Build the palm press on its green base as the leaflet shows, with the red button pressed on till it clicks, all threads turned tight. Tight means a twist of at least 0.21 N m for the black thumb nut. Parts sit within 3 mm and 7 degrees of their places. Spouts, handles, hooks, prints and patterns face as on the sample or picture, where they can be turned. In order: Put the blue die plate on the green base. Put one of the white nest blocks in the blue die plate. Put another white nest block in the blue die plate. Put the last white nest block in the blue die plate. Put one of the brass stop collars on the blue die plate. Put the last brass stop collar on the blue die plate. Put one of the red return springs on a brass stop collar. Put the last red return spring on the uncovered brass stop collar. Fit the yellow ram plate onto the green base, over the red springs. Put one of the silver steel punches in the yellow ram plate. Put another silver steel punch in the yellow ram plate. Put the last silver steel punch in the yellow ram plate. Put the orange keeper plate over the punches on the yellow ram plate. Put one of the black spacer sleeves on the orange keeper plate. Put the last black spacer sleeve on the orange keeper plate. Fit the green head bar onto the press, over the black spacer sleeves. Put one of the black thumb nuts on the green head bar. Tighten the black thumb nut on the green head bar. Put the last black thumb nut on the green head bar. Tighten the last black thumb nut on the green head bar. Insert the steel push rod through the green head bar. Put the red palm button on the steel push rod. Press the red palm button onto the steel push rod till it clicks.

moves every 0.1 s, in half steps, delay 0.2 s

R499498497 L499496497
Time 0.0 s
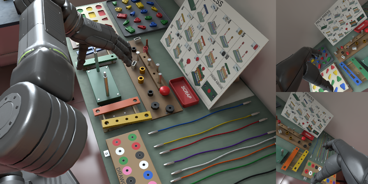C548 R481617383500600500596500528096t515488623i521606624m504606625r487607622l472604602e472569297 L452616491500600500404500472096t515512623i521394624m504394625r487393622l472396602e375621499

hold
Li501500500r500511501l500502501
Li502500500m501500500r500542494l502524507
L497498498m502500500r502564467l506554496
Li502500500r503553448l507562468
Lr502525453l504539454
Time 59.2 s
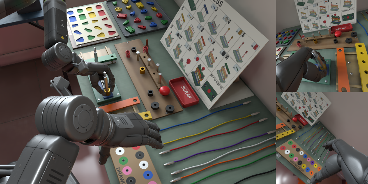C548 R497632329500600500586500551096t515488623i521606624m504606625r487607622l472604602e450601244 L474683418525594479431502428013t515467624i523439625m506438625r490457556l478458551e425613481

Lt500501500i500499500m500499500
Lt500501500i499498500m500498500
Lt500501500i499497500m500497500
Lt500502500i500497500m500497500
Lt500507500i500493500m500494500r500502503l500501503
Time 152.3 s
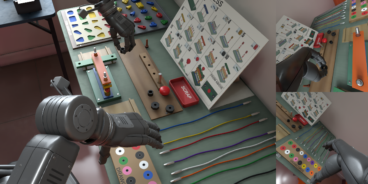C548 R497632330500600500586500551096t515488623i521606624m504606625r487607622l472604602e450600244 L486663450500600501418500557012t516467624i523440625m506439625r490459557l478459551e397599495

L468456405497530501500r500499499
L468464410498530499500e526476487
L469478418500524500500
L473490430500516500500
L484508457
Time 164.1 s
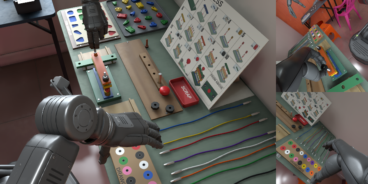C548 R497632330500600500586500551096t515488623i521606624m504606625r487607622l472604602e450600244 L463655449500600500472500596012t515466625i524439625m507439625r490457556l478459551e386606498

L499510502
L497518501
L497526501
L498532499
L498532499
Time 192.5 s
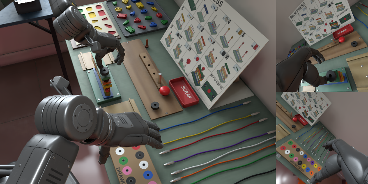C548 R497632330500600500586500551096t515488623i521606624m504606625r487607622l472604602e450600244 L481658426499600501419500441041t507482624i524426625m507426625r490460566l479461559e424597479

L501500467t511501501e522494479
L488500468t508506501e518494481
L479500474t505509502
L471502485t501511502
L470498498t499509501
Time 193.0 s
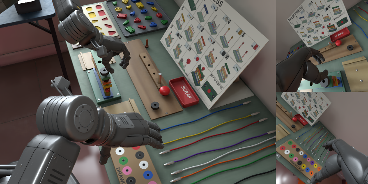C548 R497632329500600500586500551096t515488623i521606624m504606625r487607622l472604602e450600244 L483658419500600501419500441031t520472623i524426625m507426625r490460566l479461559e429595474

L470498508t496508501
L476498517t494505500
L485498526t494503500
L495498528t495500499
L505498528t496498499
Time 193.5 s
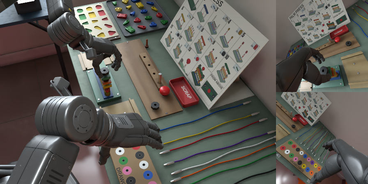C548 R497632329500600500586500551096t515488623i521606624m504606625r487607622l472604602e450600244 L476658420500600501419500441044t518485625i524426625m507426625r490460566l479461559e426596478

L516498523t497495499
L524500514t499494500
L527498504t501491500
L527498492t504490500
L523498482t508490500e522494479
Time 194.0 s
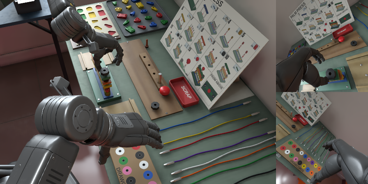C548 R497632329500600500586500551096t515488623i521606624m504606625r487607622l472604602e450600244 L479659426499600501419500441046t509487624i524426625m507426625r490460566l479461559e424597480

L515498471t511492500e524490475
L504500466t512499501
L491500464t511505502
L479502471t508509502
L469502481t504511502
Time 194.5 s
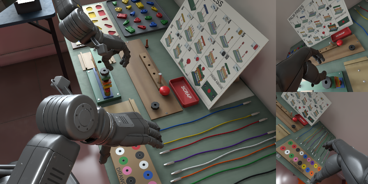C548 R497632329500600500586500551096t515488623i521606624m504606625r487607622l472604602e450600244 L484658421500600501419500441029t515470623i524426625m507426625r490460566l479461559e429596475

L466500496t499512502
L470498508t497509501
L477498518t495506500
L485498526t495503500
L495498528t495500499
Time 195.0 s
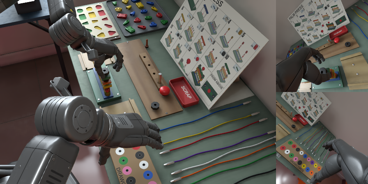C548 R497632329500600500586500551096t515488623i521606624m504606625r487607622l472604602e450600244 L477659419500600500419500441043t520484625i524426625m507426625r490460566l479461559e427596477

L506498526t496497499
L514498522t497495499
L523498516t497492500
L527498507t500490500
L529498493t503489500
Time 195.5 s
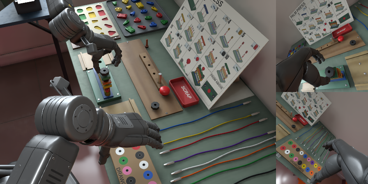C548 R497632329500600500586500551096t515488623i521606624m504606625r487607622l472604602e450600244 L478659425500600501419500441048t512489624i524426625m507426625r490460566l479461559e423597480

L524498480t507489500e523492477
L516498470t511491500
L505500465t512498501
L491502464t511504501
L478502472t507509501
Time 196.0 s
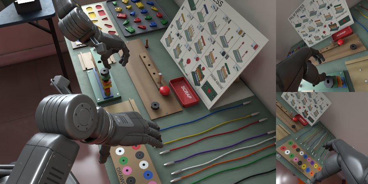C548 R497632330500600500586500551096t515488623i521606624m504606625r487607622l472604602e450600244 L484658423500600501419500441029t511470623i524426625m507426625r490460566l479461559e428596476

L471500482t504511501
L469500496t499512502
L468500507t496511501
L472500509t495507501
L474498499t494504500
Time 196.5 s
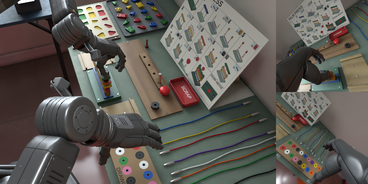C548 R497632329500600500586500551096t515488623i521606624m504606625r487607622l472604602e450600244 L479659418500600501419500441039t522480624i524426625m507426625r490460566l479461559e428596476

L481498492t495500500
Lt497497500
Lt499496500
hold
L497498501t500498500
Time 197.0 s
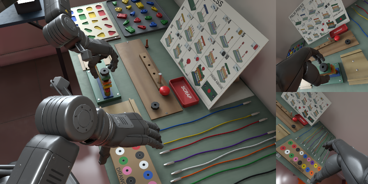C548 R497632329500600500586500551096t515488623i521606624m504606625r487607622l472604602e450600244 L474659418500600501419500441042t515483625i524426625m507426625r490460566l479461559e428596476

hold
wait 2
L507498507
L514498515498500499500
L508500523
L499500526e480498518
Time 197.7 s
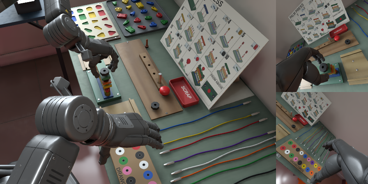C548 R497632329500600500586500551096t515488623i521606624m504606625r487607622l472604602e450600244 L476659418500600501419500441040t515481625i524426625m507426625r490460566l479461559e427596477

L501500530e480498518
L511498530t498494499e483498515
L521496522500500500500t498492499
L527498514t500490499
L527498499t504489499
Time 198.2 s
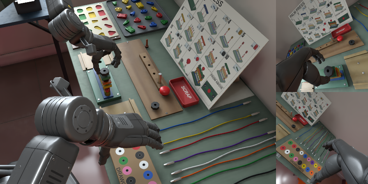C548 R497632329500600500586500551096t515488623i521606624m504606625r487607622l472604602e450600244 L478659424500600500419500441047t512488625i524426625m507426625r490460566l479461559e423596480

L528496488t507490499
L520498475t510492500
L508500467t511498500
L496500468t509503501
L483500471t506507502
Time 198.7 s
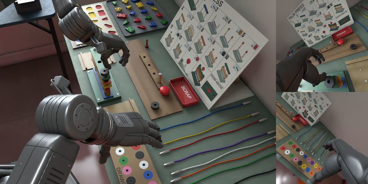C548 R497632330500600500586500551096t515488623i521606624m504606625r487607622l472604602e450600244 L484659423500600500419500441030t512471622i524426625m507426625r490460566l479461559e427597477

L473500479t503510502
L470498491t499509502
L471498504t497509501
L474498513t495506501
L480498522t494504500e479496520
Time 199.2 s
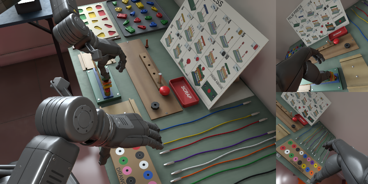C548 R497632329500600500586500551096t515488623i521606624m504606625r487607622l472604602e450600244 L479659417500600500419500441038t521479624i524426625m507426625r490460566l479461559e428597476

L488498528t493502500e477494518
L501498530t495499499
L511498527t496496499
L521500519t498494499
L526498511t500493500
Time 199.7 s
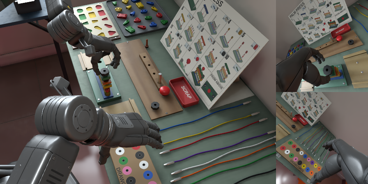C548 R497632329500600500586500551096t515488623i521606624m504606625r487607622l472604602e450601244 L477659424500600500419500441046t514487625i524426625m507426625r490460566l479461559e423596480

L528496498t502491500
L526496487t506490500
L520498475t509492500
L508498467t511496501
L495500465t511502501
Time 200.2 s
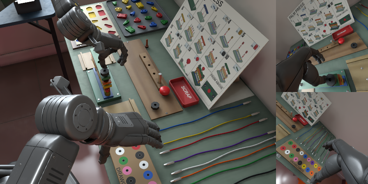C548 R497632330500600500586500551096t515488623i521606624m504606625r487607622l472604602e450601244 L483659425500600500419500441036t507477623i524426625m507426625r490460566l479461559e426597478

L483500469t509507502
L474500477t505510501
L469500488t501512501e501496498
L467500502t498510501e492492504
L474500513t497507501
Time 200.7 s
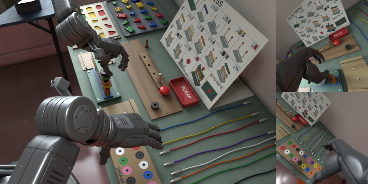C548 R497632329500600500586500551096t515488623i521606624m504606625r487607622l472604602e450601244 L481659418500600500419500441036t521476624i524426625m507426625r490460566l479461559e429596475

L480500522t495504500
L489498526t495501500
L499498529t494498500
L511498527t496496500
L520498521t496493500
